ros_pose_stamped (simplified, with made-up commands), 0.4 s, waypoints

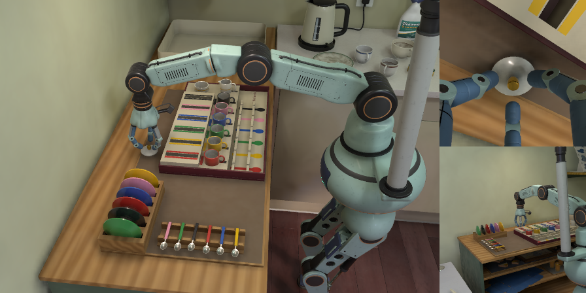R 688 50 50, 0 0 -100, 0 100 0, 37, tips 0 -26 147, 23 13 147, -23 13 147. Base. Camera 315 1126 940, 9 -77 -63, -99 -12 0
pose: {position: {x: 0.6881, y: 0.0502, z: 0.0495}, orientation: {x: -0.002, y: 1.000, z: -0.001, w: 0.001}}
gripper: {position: 0.0367}
thumb: {thumb_x: 0.0000, thumb_y: -0.0259, thumb_z: 0.1467}
index: {index_x: 0.0231, index_y: 0.0133, index_z: 0.1467}
middle: {middle_x: -0.0231, middle_y: 0.0134, middle_z: 0.1467}
base: {forward: 0.0000, left: 0.0000, turn_left: 0.000}

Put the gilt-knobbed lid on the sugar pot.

pose: {position: {x: 0.6877, y: 0.0511, z: 0.0402}, orientation: {x: -0.006, y: 1.000, z: -0.002, w: 0.005}}
gripper: {position: 0.0254}
thumb: {thumb_x: 0.0000, thumb_y: -0.0203, thumb_z: 0.1463}
index: {index_x: 0.0170, index_y: 0.0102, index_z: 0.1460}
middle: {middle_x: -0.0170, middle_y: 0.0100, middle_z: 0.1461}
base: {forward: -0.0004, left: -0.0001, turn_left: 0.000}
